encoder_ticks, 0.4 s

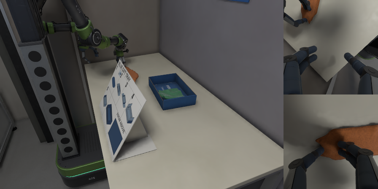R joints -46 19 60 34 -64 109, 402 186 19, 2 -7 -100, 28 -96 7, 33, tips 0 -25 145, 12 25 147, -12 25 147. L joints 8 -48 133 16 -100 21, 189 205 112, 37 4 -93, -78 -52 -34, 66, tips 0 42 146, 12 -41 146, -12 -41 147. Torso joints 748. Base. Camera 156 -1223 625, 24 81 -53, 95 -30 -4
1520,2269,2727,2440,1321,3283,33,0,-25,145,12,25,147,-12,25,147,2144,1496,3563,2230,911,2283,66,0,42,146,12,-41,146,-12,-41,147,748,0,0,2048

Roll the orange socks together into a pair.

1522,2268,2730,2419,1311,3292,20,0,-18,145,12,17,146,-12,17,147,2144,1496,3563,2230,910,2283,67,0,42,146,12,-41,146,-12,-41,146,747,0,0,2048
